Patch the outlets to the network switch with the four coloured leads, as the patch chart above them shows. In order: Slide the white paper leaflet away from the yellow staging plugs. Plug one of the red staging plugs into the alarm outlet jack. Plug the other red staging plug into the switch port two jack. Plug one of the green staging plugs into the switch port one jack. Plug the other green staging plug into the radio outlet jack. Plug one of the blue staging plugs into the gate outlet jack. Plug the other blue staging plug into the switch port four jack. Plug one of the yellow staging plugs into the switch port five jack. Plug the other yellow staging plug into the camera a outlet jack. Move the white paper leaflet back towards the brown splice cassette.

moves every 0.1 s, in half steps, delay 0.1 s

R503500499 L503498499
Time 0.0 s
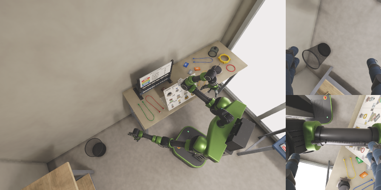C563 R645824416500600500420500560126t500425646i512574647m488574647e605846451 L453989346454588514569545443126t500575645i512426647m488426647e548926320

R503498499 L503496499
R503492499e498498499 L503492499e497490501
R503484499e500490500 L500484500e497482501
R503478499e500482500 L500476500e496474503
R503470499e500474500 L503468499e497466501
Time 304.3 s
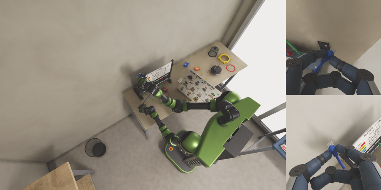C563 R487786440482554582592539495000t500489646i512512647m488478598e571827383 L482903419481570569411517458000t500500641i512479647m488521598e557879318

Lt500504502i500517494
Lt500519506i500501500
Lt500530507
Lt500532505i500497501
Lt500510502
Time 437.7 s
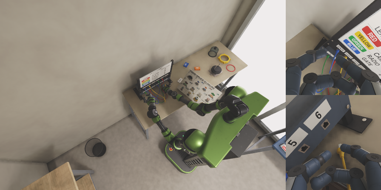C563 R555915490492559580592535483000t500488646i512522647m488478598e636860386 L499849420461555574551447567000t500513646i512479646m488522597e563862306

R486508506491516482500
R483504507489516481500
R488504506489514481500
R492504503492510485500
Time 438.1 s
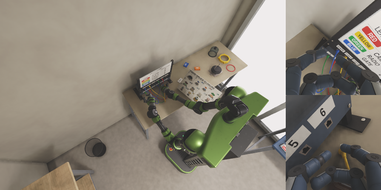C563 R553917491504563578593526474000t500488646i512522647m488478598e629857390 L499849420460555574551447567000t500513646i512479646m488522597e563862306

R495502502493506488500
R497500501
hold
hold
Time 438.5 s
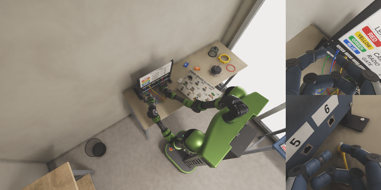C563 R552917492513566574593517469000t500488646i512522647m488478598e624855393 L499849420460555574551447567000t500513646i512479646m488522597e563862306

hold
hold
R506498501502502505500
R511498501503504512500
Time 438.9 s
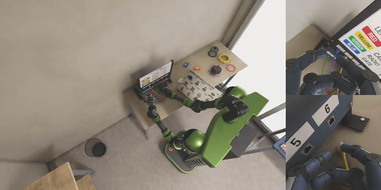C563 R551917492513566574593517469000t500488646i512522647m488478598e624855393 L499850420460555574551447567000t500513646i512479646m488522597e563862306

R516502503503504517500
R518506504503504517500
R514512502502504514500
R509516500501502512500
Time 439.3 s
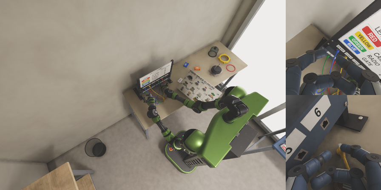C563 R554918493508566575590527467000t500488646i512521647m488478598e627856392 L499850420460555574551447567000t500513646i512479646m488522597e563862306

R504518500i500501500
R503520499i500505502
R501518498i500510503
R501516498i500516506
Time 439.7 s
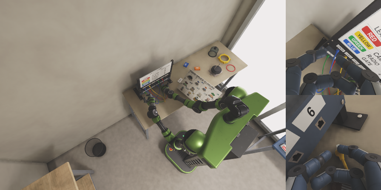C563 R554919493507565576589530466000t500488646i512515644m488478598e627856392 L499849420460555574551446567000t500513646i512479646m488522597e563862306

Ri500519506
Ri500522506
Ri500525505
Rt500506498i500527504
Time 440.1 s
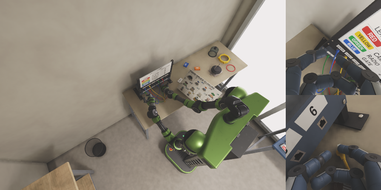C563 R554919493507564576589530467000t500488646i512516645m488478598e626855393 L499849420460555574551446567000t500513646i512479646m488522597e563862306

Rt500512496i500529504
Rt500511496i500529504
hold
Ri500525504
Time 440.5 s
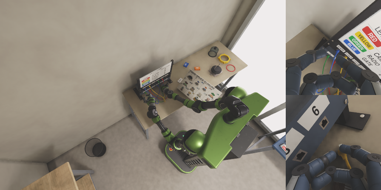C563 R553919493507564576590530467000t500498642i512520644m488478598e626855393 L499849420460555574551446567000t500513646i512479646m488522597e563862306

Ri500522504
Ri500519504
Ri500516504
Ri500513505
Ri500511505
Ri500508505
Ri500508505
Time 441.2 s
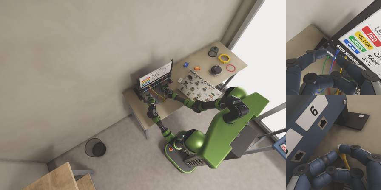C563 R554919493507564576589530467000t500499642i512519644m488479598e626855393 L499849420461555574551446567000t500513646i512479646m488522597e563862306

Ri500508505
Ri500510505
Ri500512505
R503510499496500503500i500514505
R504504497i500516505
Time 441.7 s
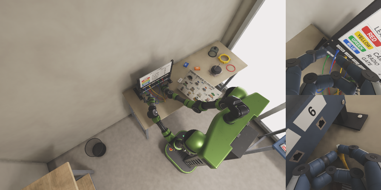C563 R554919493507564576589530466000t500499642i512516644m488479598e626856393 L499849420460554574551446567000t500513646i512479646m488522597e563862306

R504498497i500518505
R504492497i500520505
R498490495497498496500i500521504
R491494491495494491500i500520503
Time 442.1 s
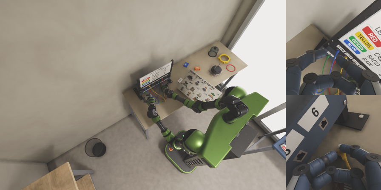C563 R553918493507565576589530466000t500499642i512522647m488479598e627856392 L499850420460555574551446567000t500513646i512479646m488522597e563862306

R486496493497492488500i500507500
R487496496497492488500i500490498
R493498497i500484497
Ri500486497
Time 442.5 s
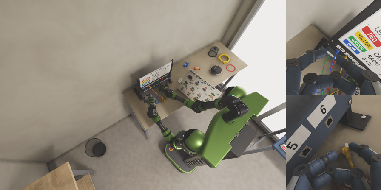C563 R552918492508566575592524469000t500499642i512538650m488479598e626856392 L499849420460555574551447567000t500513646i512479646m488522597e563862306

Ri500491498
hold
Ri500498500
Rt500492503i500493500
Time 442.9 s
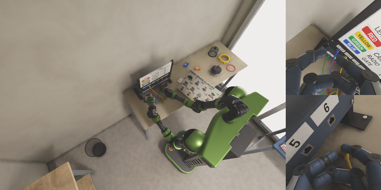C563 R551918492508566574593522470000t500499642i512522646m488479598e625855393 L499849420460555574551447567000t500513646i512479646m488522597e563862306

Ri500493500
Rt500493503
hold
hold
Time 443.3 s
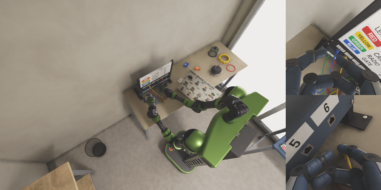C563 R551918492508566574593522470000t500491645i512515646m488478598e625855393 L499849420460555574551447567000t500513646i512479646m488522597e563862306

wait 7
R503496499
hold
hold
hold
R507500495
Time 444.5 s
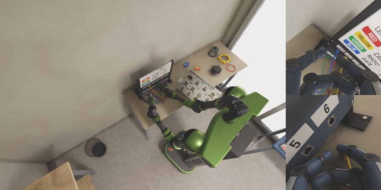C563 R551918492508566574593522470000t500491645i512515646m488478598e625855392 L499850420460555574551447567000t500513646i512479646m488522597e563862306

R510502489
R510506489
R507508490
R505508494
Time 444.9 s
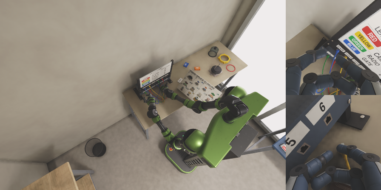C563 R552918491508566574593522470000t500491645i512514646m488478598e627856391 L499849420460555574551447567000t500513646i512479646m488522597e563862306

R504508497
R504506497499502497500i500501501
R505504498500504496500i500502502
R508504497500508496500i500504503
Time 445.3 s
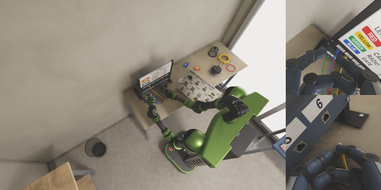C563 R553919490509566574593522470000t500491645i512513646m488478598e626856392 L499849420460555574551447567000t500513646i512479646m488522597e563862306

R512504499500514496500i500507503
R513504500499516493500i500510504
R515506501499518493500i500514504
R516506499498518495500i500518504
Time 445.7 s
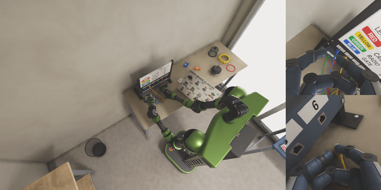C563 R554919490517566573591518463000t500491645i512511646m488478598e624855392 L499850420460555574551446567000t500513646i512479646m488522597e563862306

R516508499498518495500i500520503
R517510497497516496500i500519502
R511504501501514498500i500500499
R512504499501510503500i500489498
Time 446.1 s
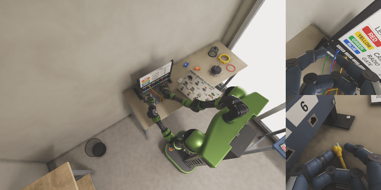C563 R557921491526566571587515454000t500491645i512530649m488478598e621853394 L499850420460555574551447567000t500513646i512479646m488522597e563862306

R511502496502508505500i500486498
R511502496503504508500i500489498
R510502498503502512500i500489498
R508504497503500517500t500502500i500486496
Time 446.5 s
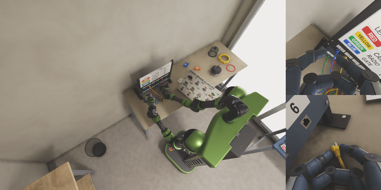C563 R558922490527566570585519450000t500490645i512519648m488478597e621853394 L499849420460555574551447567000t500513646i512479646m488522597e563862306

R507504499505500518500i500484495
R505504498503500512500t500504500i500484494
Rt500506499i500485494
R503504499501500503500t500508498i500487493
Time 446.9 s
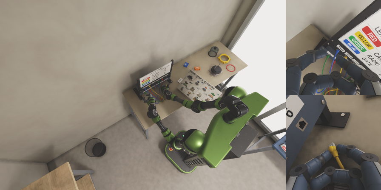C563 R558922490521567571582528450000t500489647i512514647m488477596e624855392 L499849420460555574551446567000t500513646i512479646m488522597e563862306

hold
hold
hold
Rt500502498i500490498
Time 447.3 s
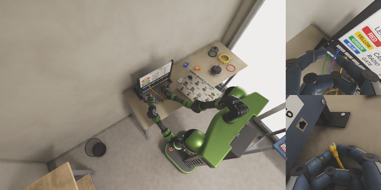C563 R558922490520567572582529450000t500489647i512514646m488478597e624855392 L499849420460555574551446567000t500513646i512479646m488522597e563862306

Rt500504497i500479489
Rt500505496
Rt500507495
Rt500511494i500482490
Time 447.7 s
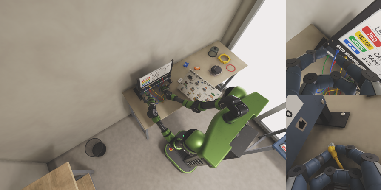C563 R558922490520567571582528450000t500487646i512511645m488477596e624855392 L499850420460555574551446567000t500513646i512479646m488522597e563862306

Rt500515494
Rt500518495
hold
hold
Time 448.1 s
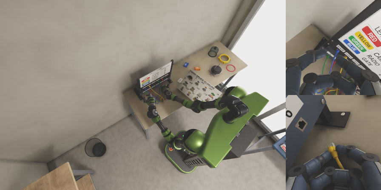C563 R558922490520567571582528450000t500489645i512513645m488477596e624855392 L499849420460555574551446567000t500513646i512479646m488522597e563862306

hold
Rt500501499
hold
Rt500502498
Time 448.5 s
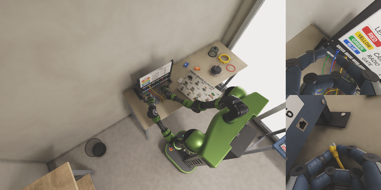C563 R558922490520567572582528450000t500489646i512513645m488477596e624855392 L499849420460555574551446567000t500513646i512479646m488522597e563862306

Rt500508496
Rt500517492
hold
Rt500516493
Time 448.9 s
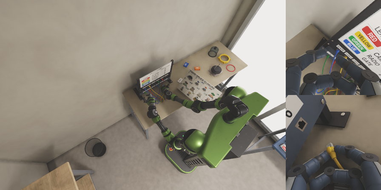C563 R558922490520567571582528450000t500487646i512510643m488477596e624855392 L499849420460555574551447567000t500513646i512479646m488522597e563862306

hold
Rt500514494
Ri500482491
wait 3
R506498496
R506494496
R510488494502496501500
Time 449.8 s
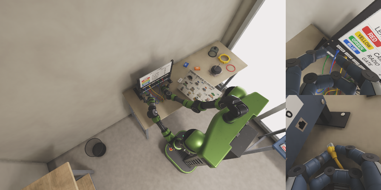C563 R558922490520567571582528450000t500488646i512511644m488477596e624855392 L499850420460555574551447567000t500513646i512479646m488522597e563862306

R510480494503492504500
R511476492505484509500
R509476491506478514500
R511478492507472517500
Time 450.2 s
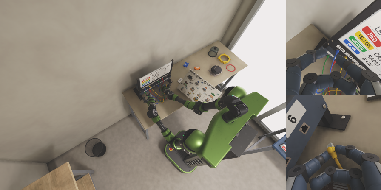C563 R560919489514567573584532456000t500488646i512511644m488478597e629857389 L499850420461555574551447567000t500513646i512479646m488522597e563862306

R509480491507468517500
R508482493506468514500
R507480495507470512500
R507482495506470512500
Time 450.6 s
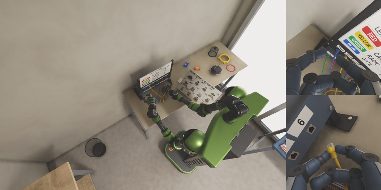C563 R560916488493564576587541473000t500488646i512511644m488478597e638861384 L499849420461555574551447567000t500513646i512479646m488522597e563862306

R506480492504466511500
R505480489505464509500
R504480491503462508500
R499482493503462508500
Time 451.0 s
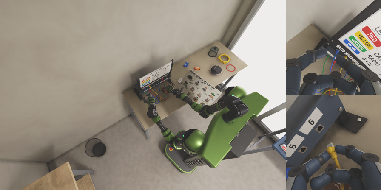C563 R561913487474561575588547493000t500488646i512511644m488478597e644862381 L499850420461555574551447567000t500513646i512479646m488522597e563862306

R494484495501462507500
R489486495500462504500
R487488496500462504500
R486490498498462504500
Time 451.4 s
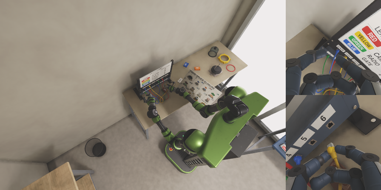C563 R559910486455559567585550513000t500488646i512511644m488478597e646862381 L499850420460555574551447567000t500513646i512479646m488522597e563862306

R486492498496464503500
R485492499497468501500
R482494500497474501500
R479494503497482501500
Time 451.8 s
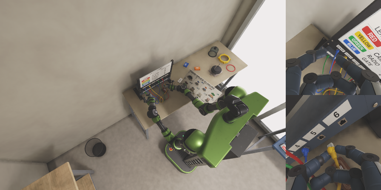C563 R556909485441559555580552530000t500488646i512511644m488478597e644861387 L499850420460555574551447567000t500513646i512479646m488522597e563862306

R478498505
R479496507
R484498506
R489498504
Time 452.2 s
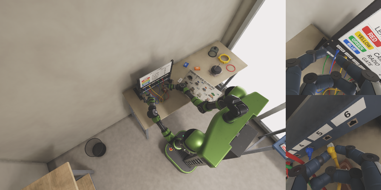C563 R552909487438560551578552534000t500488646i512511644m488478597e642860392 L499850420460555574551447567000t500513646i512479646m488522597e563862306

hold
R499498497
hold
hold
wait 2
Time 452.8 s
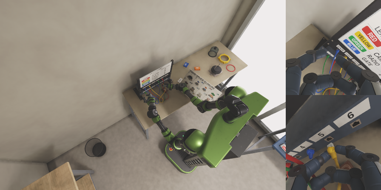C563 R551909487438560551578553534000t500488646i512511644m488478597e641859393 L499850420460555574551447567000t500513646i512479646m488522597e563862306

R498498504499496497500
R494498508497494496500
R492498512
R493500510
R495500506
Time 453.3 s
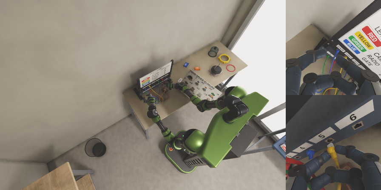C563 R550909488437561549578552535000t500488646i512511644m488478597e639858396 L499850420460555574551447567000t500513646i512479646m488522597e563862306

hold
hold
hold
hold
